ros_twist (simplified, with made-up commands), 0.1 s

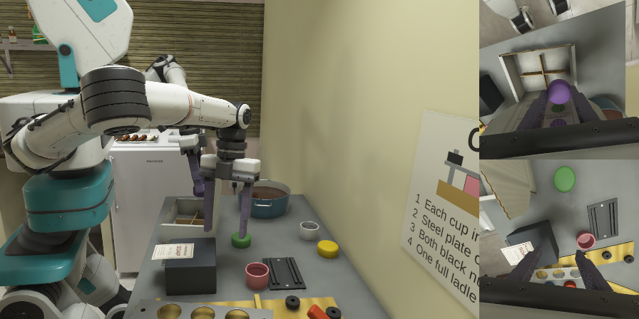R 426 -294 947, -10 -15 -98, 84 -54 0, 74. L 402 -11 949, 17 -5 -98, 28 96 0, 51. Base. Camera 305 -942 1306, 22 93 -28, 97 -22 2

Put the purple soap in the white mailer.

right_twist: {linear: {x: 0.098, y: 0.051, z: 0.005}, angular: {x: 0.02, y: 0.00, z: -0.72}}
right_gripper: {position: 0.074}
left_twist: {linear: {x: 0.000, y: 0.000, z: 0.000}, angular: {x: 0.00, y: 0.00, z: 0.00}}
left_gripper: {position: 0.040}
cmd_vel: {linear: {x: 0.000, y: 0.000}, angular: {z: 0.00}}
